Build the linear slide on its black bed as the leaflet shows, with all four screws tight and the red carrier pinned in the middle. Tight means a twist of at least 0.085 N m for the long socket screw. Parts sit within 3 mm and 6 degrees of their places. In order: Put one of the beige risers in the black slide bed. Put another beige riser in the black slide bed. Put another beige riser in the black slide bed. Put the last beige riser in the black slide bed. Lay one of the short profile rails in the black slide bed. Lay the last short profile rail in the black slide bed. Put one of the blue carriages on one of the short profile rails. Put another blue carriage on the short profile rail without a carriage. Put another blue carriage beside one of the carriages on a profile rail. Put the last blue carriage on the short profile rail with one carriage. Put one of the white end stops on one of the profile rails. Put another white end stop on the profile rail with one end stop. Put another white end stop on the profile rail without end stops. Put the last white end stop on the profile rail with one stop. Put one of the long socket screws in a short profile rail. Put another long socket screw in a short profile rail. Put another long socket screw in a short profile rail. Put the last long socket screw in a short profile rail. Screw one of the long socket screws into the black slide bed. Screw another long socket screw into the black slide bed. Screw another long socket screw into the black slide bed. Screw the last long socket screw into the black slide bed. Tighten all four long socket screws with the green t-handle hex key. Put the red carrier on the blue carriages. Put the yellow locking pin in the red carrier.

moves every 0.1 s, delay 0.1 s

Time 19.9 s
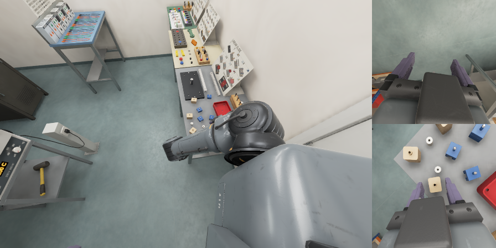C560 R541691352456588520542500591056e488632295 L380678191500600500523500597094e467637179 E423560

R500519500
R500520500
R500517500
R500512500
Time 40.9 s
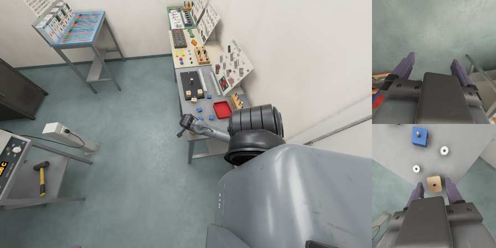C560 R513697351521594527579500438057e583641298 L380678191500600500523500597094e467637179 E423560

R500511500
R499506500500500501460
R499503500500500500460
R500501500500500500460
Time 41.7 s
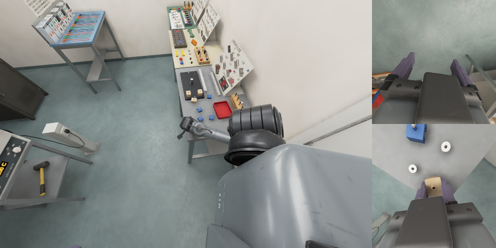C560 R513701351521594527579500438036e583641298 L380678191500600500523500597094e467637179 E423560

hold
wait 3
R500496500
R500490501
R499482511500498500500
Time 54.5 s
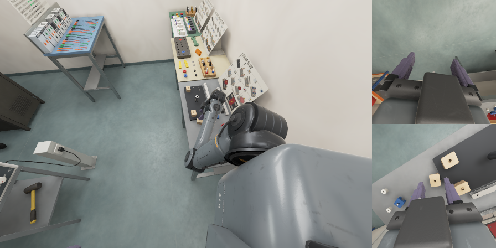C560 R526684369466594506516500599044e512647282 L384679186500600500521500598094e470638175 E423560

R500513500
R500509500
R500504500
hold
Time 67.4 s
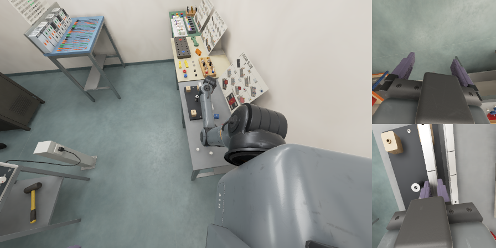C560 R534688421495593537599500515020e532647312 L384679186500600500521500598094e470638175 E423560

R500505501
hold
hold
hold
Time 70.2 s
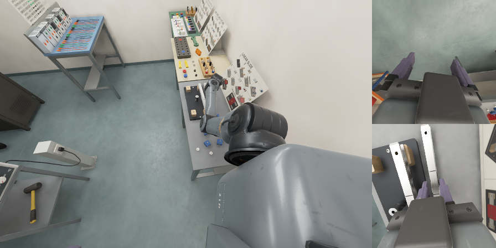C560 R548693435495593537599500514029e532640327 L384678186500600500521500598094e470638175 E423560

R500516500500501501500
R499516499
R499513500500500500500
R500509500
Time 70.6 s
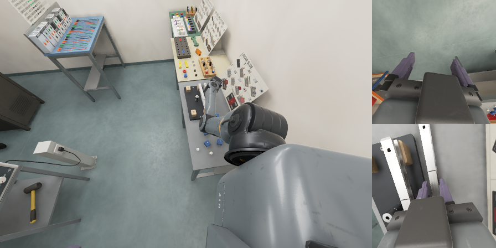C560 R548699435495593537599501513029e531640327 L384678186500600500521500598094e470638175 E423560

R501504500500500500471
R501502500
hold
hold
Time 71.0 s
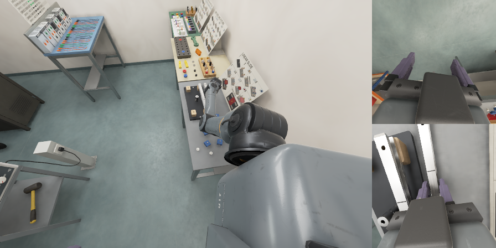C560 R548701435495593537599500513026e531640328 L384678186500600500521500598094e470638175 E423560

hold
hold
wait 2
R500494500
R499486500
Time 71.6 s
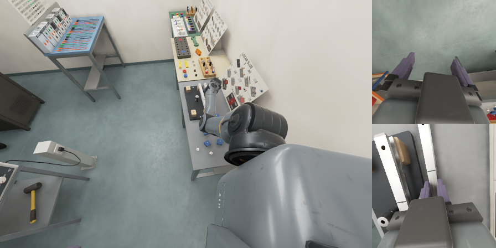C560 R548701435495593537599500513020e531640327 L384678186500600500521500598094e470638175 E423560

R496474500
R493464498
R486460494
R477463490500499500500
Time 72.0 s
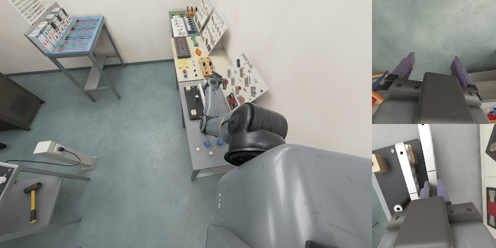C560 R546689434495593537599500513020e532641326 L384678186500600500521500598094e470638175 E423560

R467476485
R460489482
R456497480500499500500
R457499481
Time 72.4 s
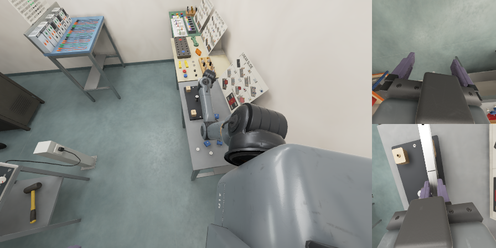C560 R528680425495593537599500514020e533645318 L383678186500600500521500598094e470638175 E423560

R460500483
R463502484500499501500
R471508487
R481514491
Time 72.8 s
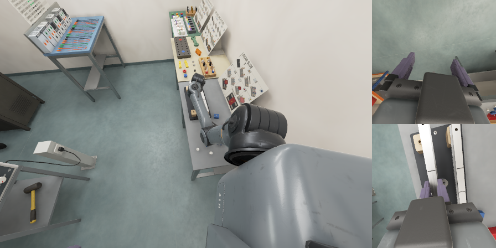C560 R512682418494593537599500515020e532647313 L383678186500600500521500598094e470638175 E423560

R490514496
R496509499
R499504500
hold
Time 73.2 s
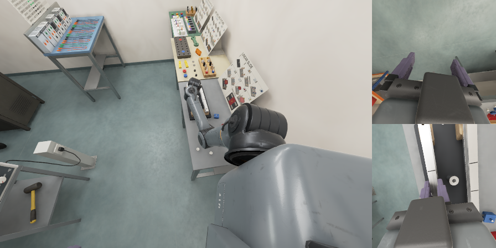C560 R509687417494593537599501515020e529647311 L384678186500600500521500598094e470638175 E423560

hold
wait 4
R501502501
R501505501
R500506500
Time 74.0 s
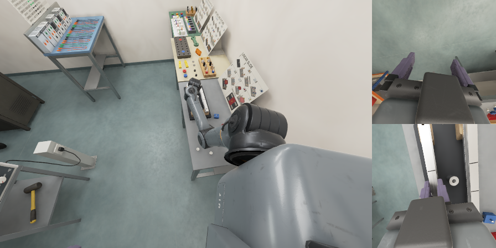C560 R510688417494593537599500515020e529647311 L384678186500600500521500598094e470638175 E423560

R499505500
hold
R500500500
hold
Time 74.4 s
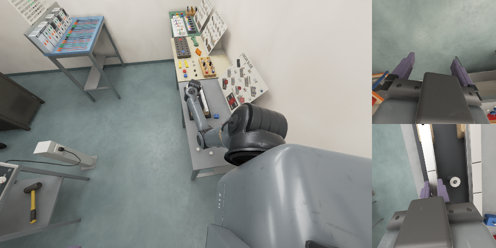C560 R510690417494593537599500515020e528647310 L384678186500600500521500598094e470638175 E423560

hold
R500500500500500500514
hold
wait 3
R500500500
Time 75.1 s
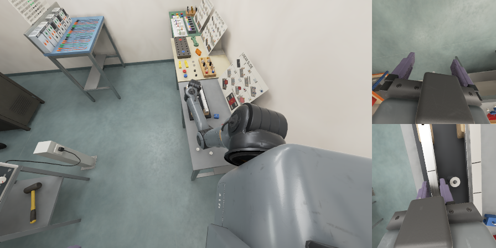C560 R510690417494593537599500515034e528647310 L384678186500600500521500598094e470638175 E423560

hold
hold
R500495500
R500490500
R500485500
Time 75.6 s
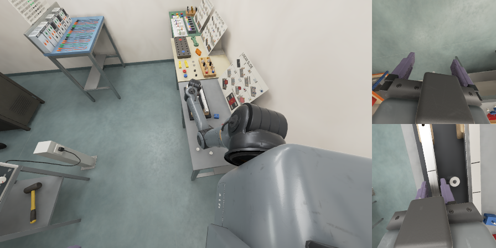C560 R510688417494593537599501515034e529647311 L384678186500600500521500598094e470638175 E423560

R501482498500500500519
R505483487
R509488474
R513495463
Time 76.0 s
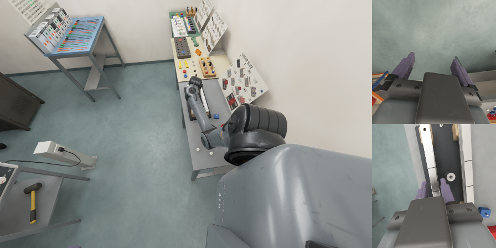C560 R512681411494593537599500515034e536649308 L384678186500600500521500598094e470638175 E423560

R516499457
R516500456
R514501459
R512501465
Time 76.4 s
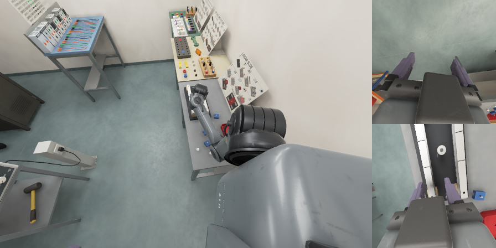C560 R518680392494593537599500515053e548652293 L384678186500600500521500598094e470638175 E423560

R510500472
R507500481
R504500488
R502500494
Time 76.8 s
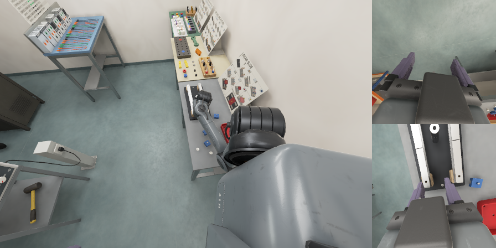C560 R522680383494593537599501515053e553652284 L383678186500600500521500598094e470638175 E423560

hold
hold
hold
R500500500499501500500
R500501499499502500500
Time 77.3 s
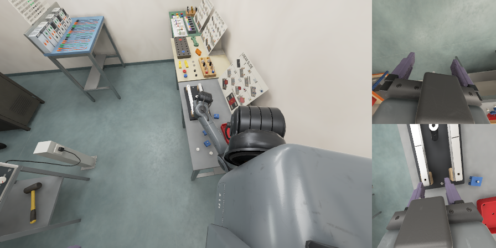C560 R522680382494593537599501514053e554652284 L383678186500600500521500598094e470638175 E423560

R500501497499503501500
R500502495498505502500
R500502493498508502500e508498498
R501502492498509502500e510498496
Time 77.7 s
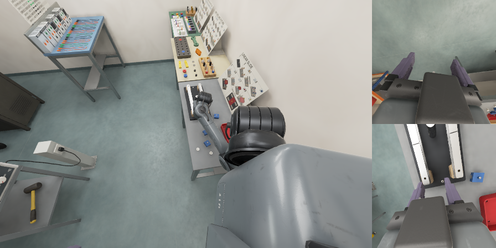C560 R522681381495593535600503508053e555652285 L383678186500600500521500598094e470638175 E423560

R501503490497510502500e510498495
R501504488496513503500e511498495
R502504487496514503500e512498495
R503504485496515502500e512497494
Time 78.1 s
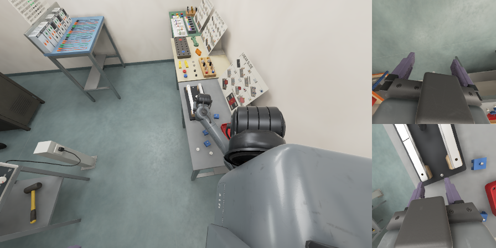C560 R523683376497595531599506490053e560651283 L384679186500600500521500598094e470638175 E423560

R504505483496517501500e513496493
R505505482496518501500e513496493
R506505482496518501500e513496494
R506505481496519501500e513496494
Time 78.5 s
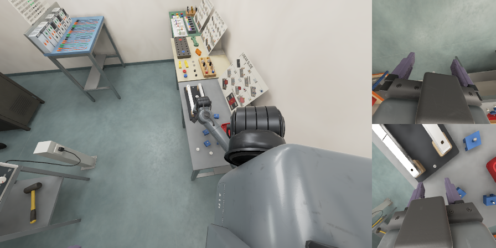C560 R525685368504597525592506461053e568649280 L384679186500600500521500598094e470638175 E423560

R507505480497519500500e514495493
R509505480498519499500e514494493
R510504480498519498500e513494493
R509503481499519498500e512495494
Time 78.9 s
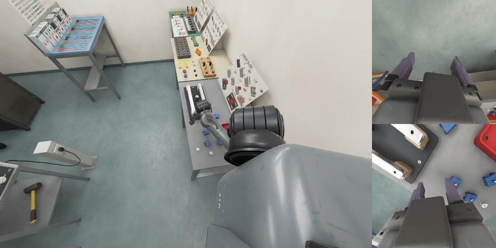C560 R529687359512597519577503436053e575646277 L384679186500600500521500598094e470638175 E423560

R509503482499518497500e511495494
R510503483500516497500e510495495
R510502485501515498500e510495495
R509502487501513498500e508495496
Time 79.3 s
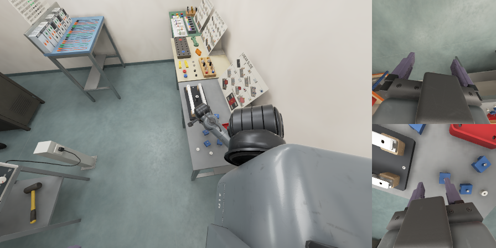C560 R533688351520597515558501419053e580644275 L384679186500600500521500598094e470638175 E423560

R508501489501511497500e507495497
R506501491501509498500e505496497
R505500493500507499500e504498497
R504500495500505499500e503499498
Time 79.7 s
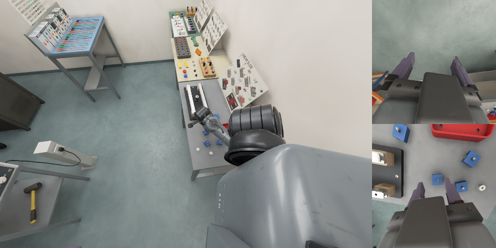C560 R536689347525596513546500411053e583642273 L384679186500600500521500598094e470638175 E423560

R502500497e502499499
Re501500500
hold
hold
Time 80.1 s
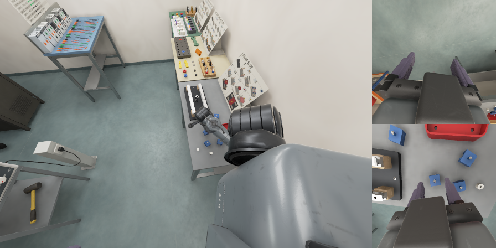C560 R537688346526596513544500410053e584642273 L384679186500600500521500598094e470638175 E423560

hold
R500505500501501500500
R500510500
R500510500
R500507500
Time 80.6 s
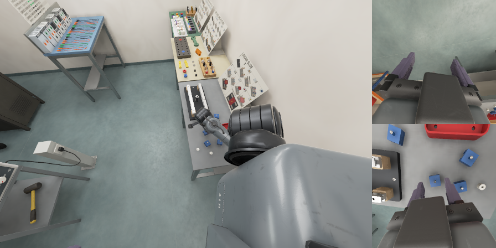C560 R537691346526595513543501410053e585641274 L384678186500600500521500598094e470638175 E423560

hold
hold
hold
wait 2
R500510499
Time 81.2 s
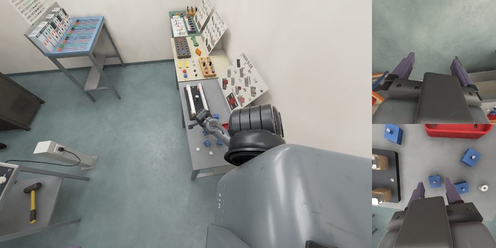C560 R537692346526596513543501410053e585641274 L384678186500600500521500598094e470638175 E423560

R500520499499500499500
R500522500
R499518500
R500512500
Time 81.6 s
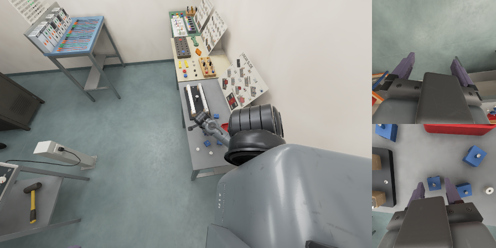C560 R537699346527595512543499410053e585641275 L384678186500600500521500598094e470638175 E423560

R501507500500500500460
R500503500500500500460
R499501500500500501460
hold
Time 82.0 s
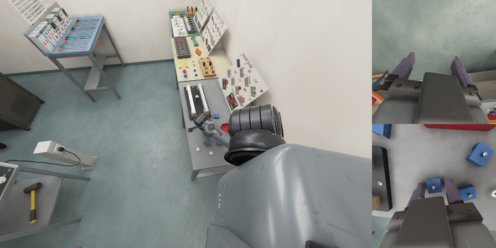C560 R537703346527595512543499410053e585641275 L384678186500600500521500598094e470638175 E423560

R500500500500500500460
R501500500500500499465
hold
hold
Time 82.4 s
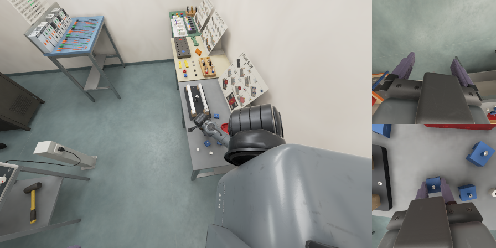C560 R537703346527595512543499410033e585641275 L384678186500600500521500598094e470638175 E423560

hold
hold
R500496500
R499491501500499500500
R495488508500491500500
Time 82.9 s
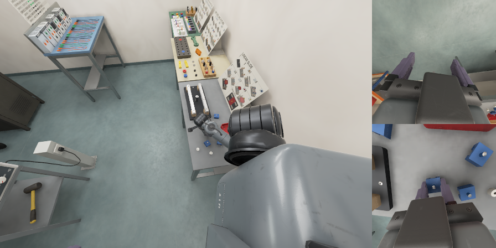C560 R536701346527595513544499410033e585641275 L384678186500600500521500598094e470638175 E423560

R490488515500482500500
R486488520500474500500
R484489523500470500500
R483490524500469501500
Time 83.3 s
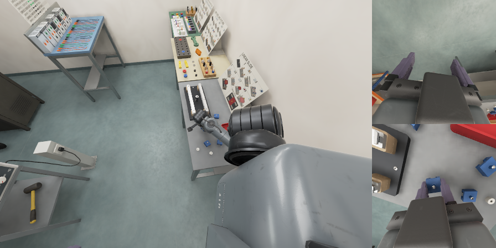C560 R531696355521595521573499432033e581643277 L384678186500600500521500598094e470638175 E423560

R483491523500469501500
R482490523501469500500
R482490523501469500500
R484490522500470500500
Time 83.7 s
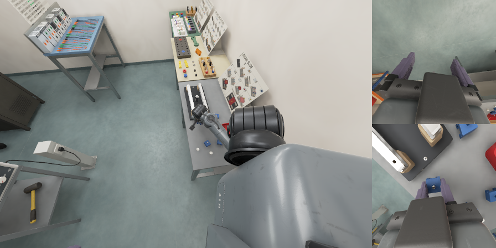C560 R523691365508595529596500473033e569648275 L384678186500600500521500598094e470638175 E423560

R484491519500472500500
R486492516501476500500
R490495514501481500500
R495500509500489499500
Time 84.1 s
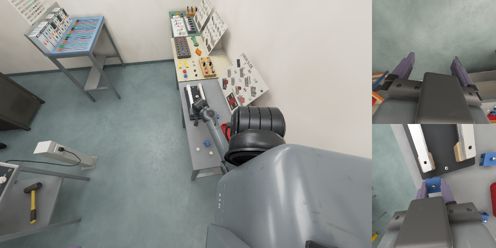C560 R517688372497595530599500510033e552652274 L384678186500600500521500598094e470638175 E423560

R497502504500495499500
R500502501
hold
hold
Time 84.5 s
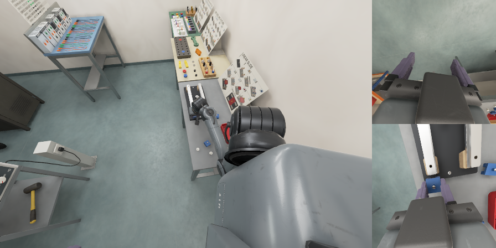C560 R516689373496595530599499515033e551652275 L384678186500600500521500598094e470638175 E423560

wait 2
R500500503
R499500505500500501500
R499500507
R498500508
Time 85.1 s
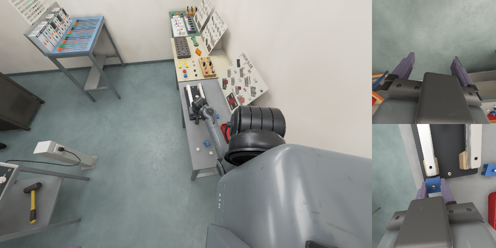C560 R516689375495595530599500515033e549652276 L384678186500600500521500598094e470638175 E423560

R498500508
R499500507
R500500504
R500500501
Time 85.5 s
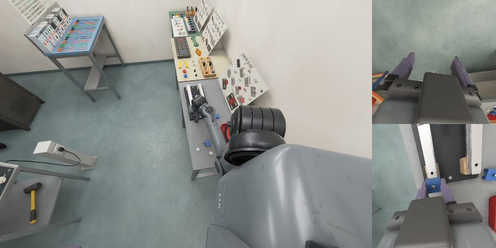C560 R516689378495595530599500515033e548653279 L384678186500600500521500598094e470638175 E423560

hold
hold
R498500512
R496500525
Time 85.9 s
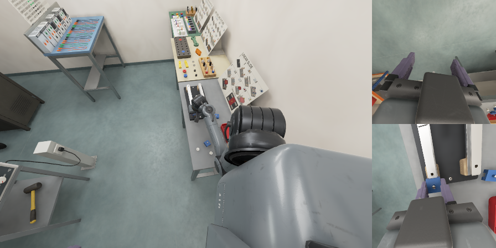C560 R515689380495595530599500515033e548653281 L384678185500600500521500598094e470638175 E423560

R495500536
R494500541
R493500544
R493500544
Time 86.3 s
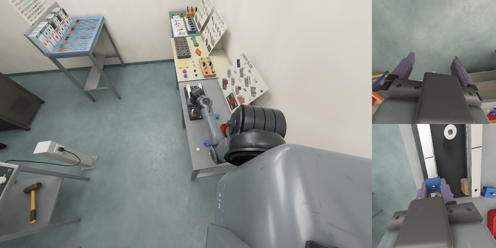C560 R513689397495596529599500515033e543652298 L384678186500600500521500598094e470638175 E423560

R494500544
R494500543e498487543
R494500539
R495500535
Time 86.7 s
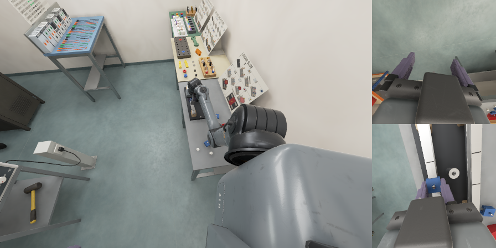C560 R510689416496595529599500515033e542646317 L384678186500600500521500598094e470638175 E423560

R496500525
R497500516
R498500510
R499500506
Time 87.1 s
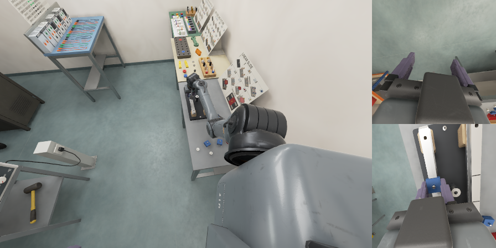C560 R508689424495595529599500515033e541643324 L384678186500600500521500598094e470638175 E423560

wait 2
R500500500
hold
R500500500500500500514
hold
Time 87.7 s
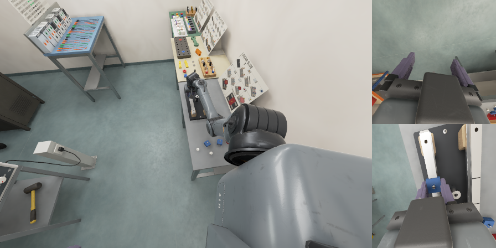C560 R508689426495595530599500515033e540642325 L384678186500600500521500598094e470638175 E423560

hold
hold
hold
hold
R500490500
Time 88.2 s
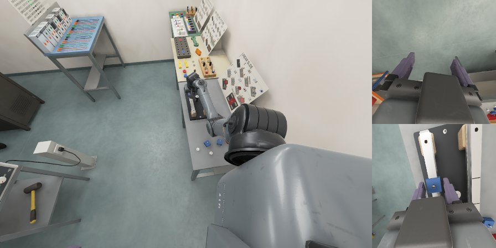C560 R508689426495595530599500515047e540642325 L384678186500600500521500598094e470638175 E423560

R501480499500499500505
R506481495500495500500
R512488489500490500500
R518495484500486500500
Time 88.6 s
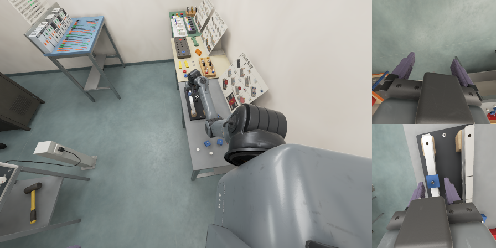C560 R511682423493595530597500523052e538644322 L384678186500600500521500598094e470638175 E423560

R520500482500485499500
R518501485500487499500
R515500488499489500500
R510500491499492500500
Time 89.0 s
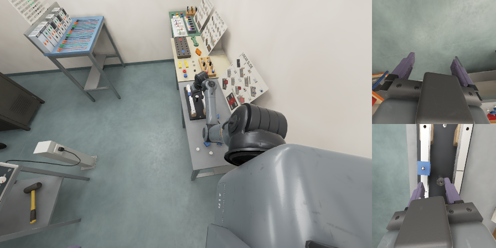C560 R519682416487595527591500542052e533646316 L384678186500600500521500598094e470638175 E423560

R506500494500495500500
hold
hold
hold
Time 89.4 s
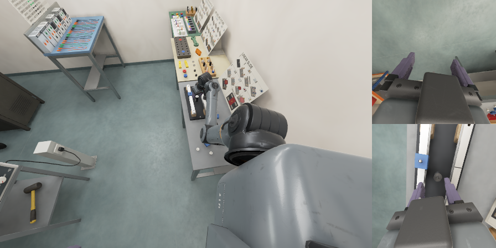C560 R521682415486595527589500546052e532646315 L384678186500600500521500598094e470638175 E423560

R500500500
B499500500
B492497500
B479491500
B465485500
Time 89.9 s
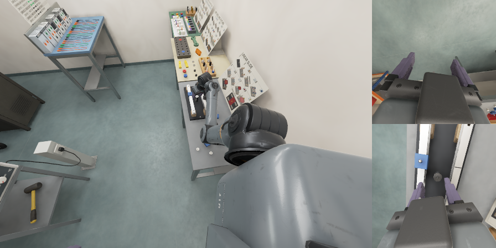C560 R522682415486595527589500546052e536646316 L385678186500600500521500598094e474638176 E423560

B455481500
B451480500
B452480500
B458483500
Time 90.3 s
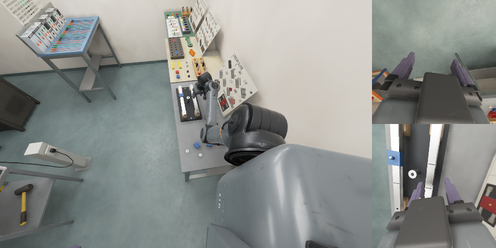C561 R523686417486595527589500546052e537651318 L386683188500600500521500598094e475642178 E423560

B469487500
B483493500
hold
hold
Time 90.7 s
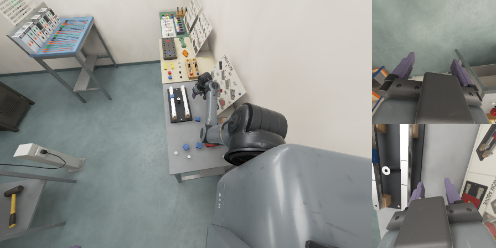C560 R521682418486595527589500546052e531646319 L384679189500600500521500598094e470638179 E423560

hold
hold
hold
hold
